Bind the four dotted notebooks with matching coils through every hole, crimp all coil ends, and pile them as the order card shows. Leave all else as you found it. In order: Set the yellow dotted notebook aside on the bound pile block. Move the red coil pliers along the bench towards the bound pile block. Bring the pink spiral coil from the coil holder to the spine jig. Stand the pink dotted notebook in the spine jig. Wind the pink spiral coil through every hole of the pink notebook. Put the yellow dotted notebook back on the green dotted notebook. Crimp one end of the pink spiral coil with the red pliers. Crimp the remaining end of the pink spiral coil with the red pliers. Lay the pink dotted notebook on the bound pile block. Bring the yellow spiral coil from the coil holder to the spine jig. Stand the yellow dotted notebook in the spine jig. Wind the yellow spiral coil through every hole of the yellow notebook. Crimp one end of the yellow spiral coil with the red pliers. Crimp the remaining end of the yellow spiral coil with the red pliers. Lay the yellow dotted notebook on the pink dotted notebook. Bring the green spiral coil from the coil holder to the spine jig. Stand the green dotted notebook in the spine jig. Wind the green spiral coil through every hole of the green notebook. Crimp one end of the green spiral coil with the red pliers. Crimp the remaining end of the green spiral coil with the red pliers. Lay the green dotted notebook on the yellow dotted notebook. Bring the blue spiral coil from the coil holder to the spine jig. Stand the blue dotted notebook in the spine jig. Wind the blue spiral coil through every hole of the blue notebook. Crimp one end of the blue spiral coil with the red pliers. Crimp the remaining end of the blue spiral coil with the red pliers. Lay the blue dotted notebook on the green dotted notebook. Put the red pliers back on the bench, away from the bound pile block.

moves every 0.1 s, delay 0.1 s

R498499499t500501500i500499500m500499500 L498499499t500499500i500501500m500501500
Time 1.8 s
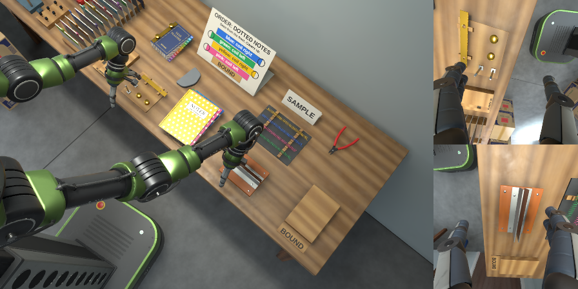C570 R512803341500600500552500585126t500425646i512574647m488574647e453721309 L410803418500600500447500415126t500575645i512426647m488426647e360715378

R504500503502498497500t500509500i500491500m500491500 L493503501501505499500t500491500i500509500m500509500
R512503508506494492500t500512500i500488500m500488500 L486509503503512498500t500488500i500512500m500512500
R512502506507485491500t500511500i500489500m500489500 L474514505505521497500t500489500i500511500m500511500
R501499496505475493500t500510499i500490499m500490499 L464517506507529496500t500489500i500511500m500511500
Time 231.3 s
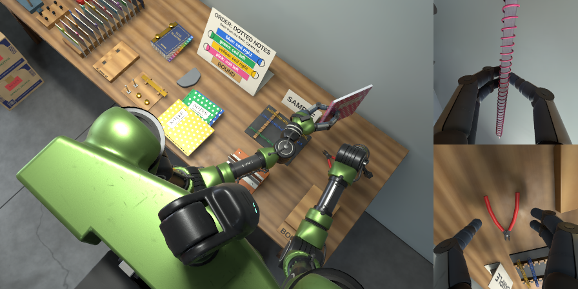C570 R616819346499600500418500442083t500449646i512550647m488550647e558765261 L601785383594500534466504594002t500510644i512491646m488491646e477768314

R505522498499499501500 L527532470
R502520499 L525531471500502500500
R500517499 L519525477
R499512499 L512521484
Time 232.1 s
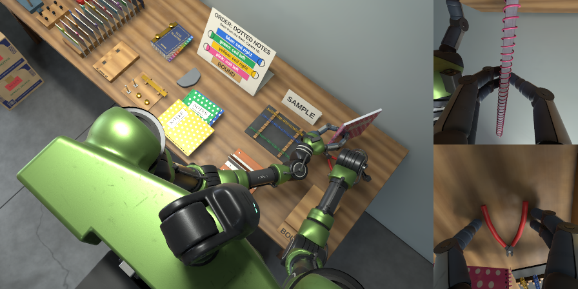C570 R618829345498600499419498441083t500449646i512550647m488550647e559765262 L612801371595500532468504595002t500510644i512491646m488491646e489765315

hold
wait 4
R499500500
R499501500
hold
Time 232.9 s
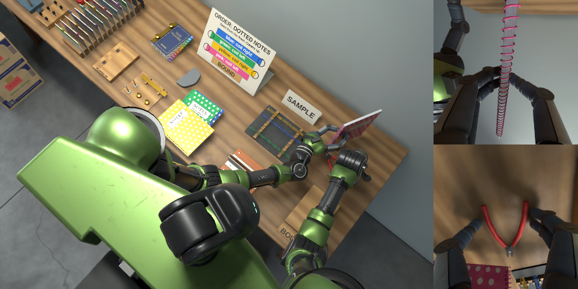C570 R618829346498600499419498441083t500449646i512550647m488550647e559765262 L612801371595500532468504595002t500510644i512491646m488491646e489765315

R499502499
hold
R499503499
R499499499
hold
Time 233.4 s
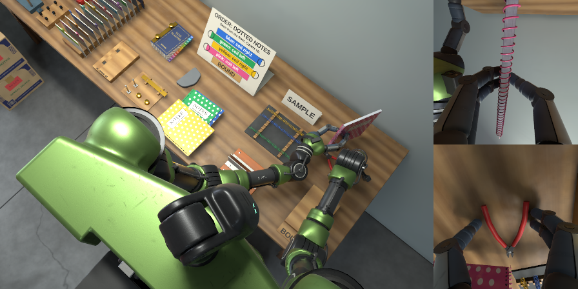C570 R618830346499600499419499441083t500449646i512550647m488550647e559765262 L612801371595500532468504595002t500510644i512491646m488491646e489765315

hold
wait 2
Rt500500499
hold
hold
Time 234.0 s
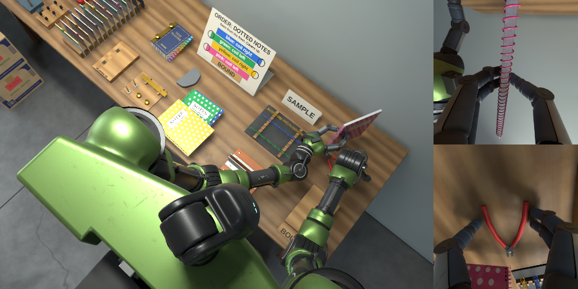C570 R618829345498600499419498441083t500449645i512550647m488550647e559765262 L612801371595500532468504595002t500510644i512491646m488491646e489765315

hold
Rt500500501
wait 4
R498500500 L499503499
L499507499
L499510499t500481491
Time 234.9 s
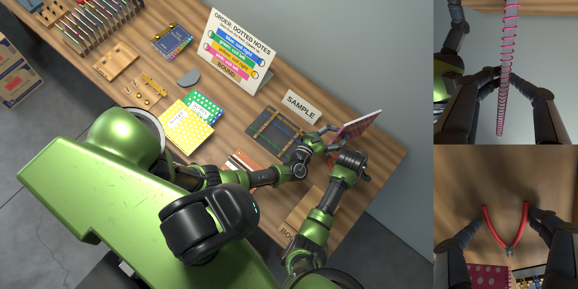C570 R618829346498600499419498441083t500449646i512550647m488550647e559765262 L612802371595500532468504595002t500510644i512491646m488491646e490765315

L499510500
L499511500
Rt500500499 L499510500
hold
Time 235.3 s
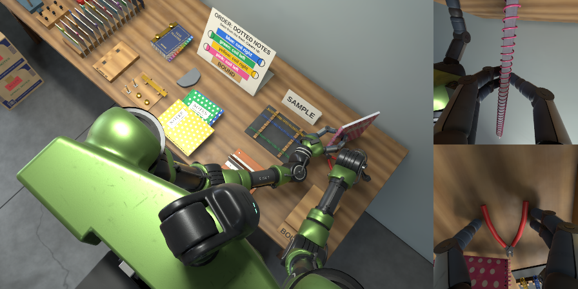C570 R618829346498600499419498441084t500449646i512550647m488550647e559765262 L612806371595500532468504595002t500510644i512491646m488491646e492764316

L498503499
hold
hold
hold
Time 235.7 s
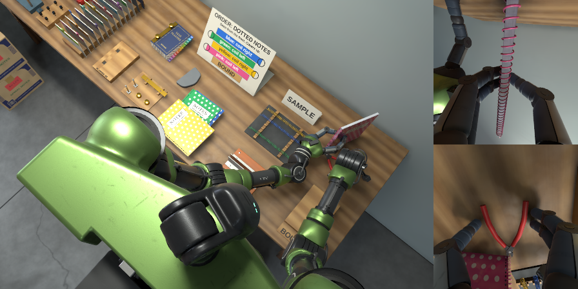C570 R618830346498600499419498441084t500449645i512550647m488550647e559765262 L612807371595500532468504595002t500510644i512491646m488491646e493763316

Rt500501501
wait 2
R498499499t500510500i500492500m500492500
Rt500512500i500488500m500489500
Rt500512500i500488500m500488500
Rt500512500i500488500m500488500
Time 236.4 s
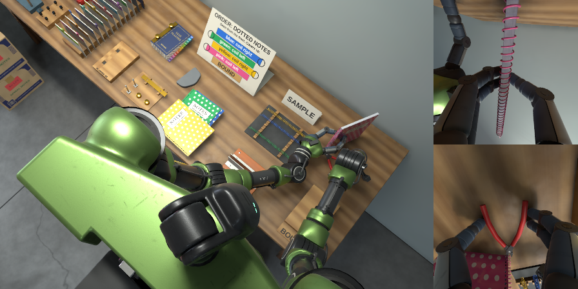C570 R617829345498600499419498441065t500458646i512541647m488541647e559765262 L612807371595500532468504595002t500510644i512491646m488491646e493763316

Rt500498500i500502500m500488500
Rt500496500m500488500
hold
Rt500510499i500492499m500500499
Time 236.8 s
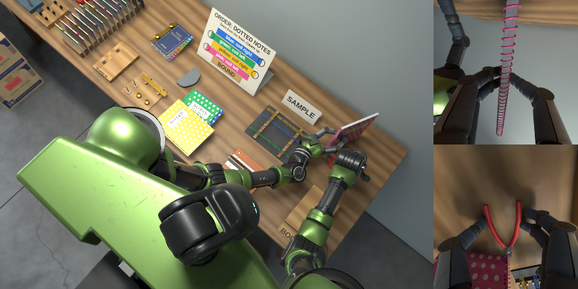C570 R617829345498600499419498441060t500458646i512542647m488529647e559765262 L612807371595500532468504595002t500510644i512491646m488491646e493763316

Rt500519497i500485499m500499499
Rt500524495i500482498m500495498
Rt500515496m500490497
Rt500511498i500487498m500483496
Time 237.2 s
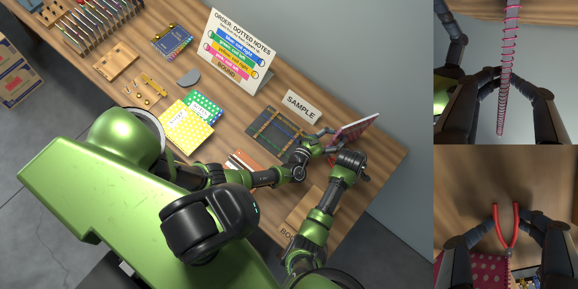C570 R617830345498600499419498441032t500477642i512527645m488527646e559765262 L612808371595500532468504595002t500510644i512491646m488491646e493763316

Ri500488498m500484497
Rt500508499
Rt500512497
Rt500514496
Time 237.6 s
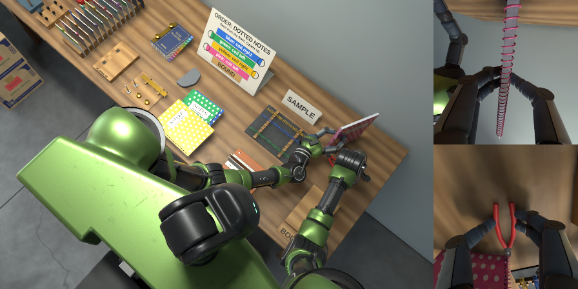C570 R617829345498600499419498441030t500475644i512523645m488522646e559765262 L612807371595500532468504595002t500510644i512491646m488491646e493763316

hold
hold
Rt500507499i500496499m500494499
Rt500499500i500499500m500499500
Rt500498500i500501500m500501500
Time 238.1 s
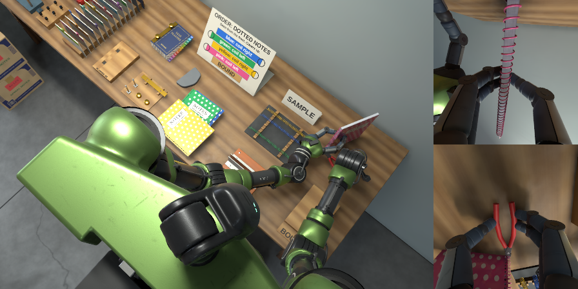C570 R617829345498600499419498441031t500475644i512523646m488523646e559765262 L612808371595500532468504595002t500510644i512491646m488491646e493763316

Rt500497500i500503500m500503500
Rt500497500i500504500m500504500
Rt500492500i500510500m500511500
Rt500481501i500520500m500519500
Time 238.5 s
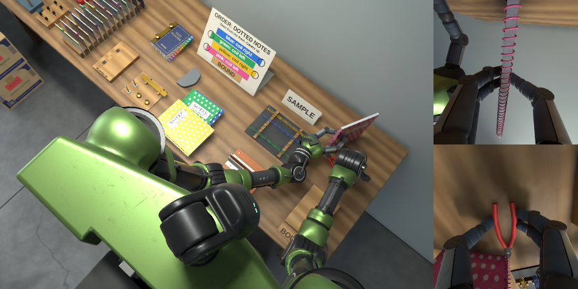C570 R617829345498600499419498441039t500470644i512527646m488526646e559765262 L612807371595500532468504595002t500510644i512491646m488491646e493763316

Rt500472500i500528499m500522500
Rt500473499i500527498
Ri500510500
Rt500501500i500499501
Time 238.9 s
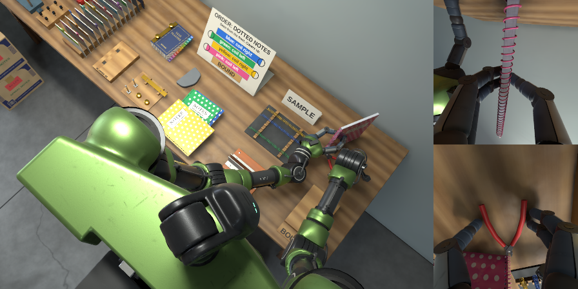C570 R617829345498600499419498441092t500442645i512555646m488548647e559765262 L612807371595500532468504595002t500510644i512491646m488491646e493763316

Rt500508501i500494501
Rt500509501 Lt500482492m500521489
hold
hold
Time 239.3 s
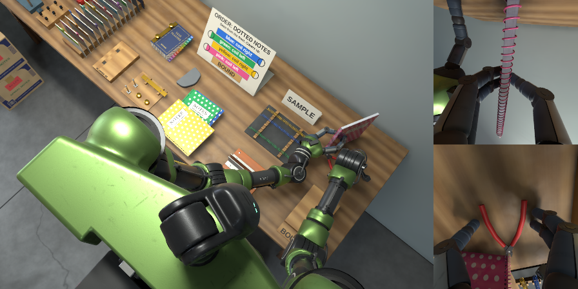C570 R617829345498600499419498441086t500447645i512551646m488550647e559765262 L612807371595500532468504595002t500510645i512491646m488491646e493763316

hold
L499494500
L500489500
L500486500
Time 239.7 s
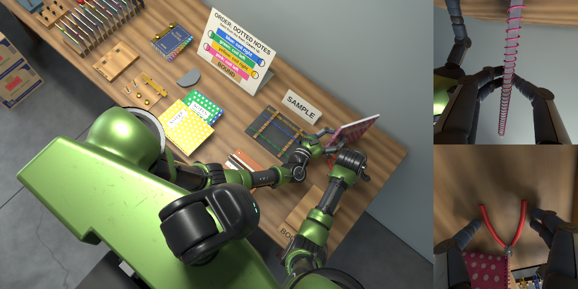C570 R617829345498600499419498441084t500448645i512551646m488550647e559765262 L612807371595500532468504595002t500511645i512491645m488491646e492764316

L499486500
L499490499
hold
hold
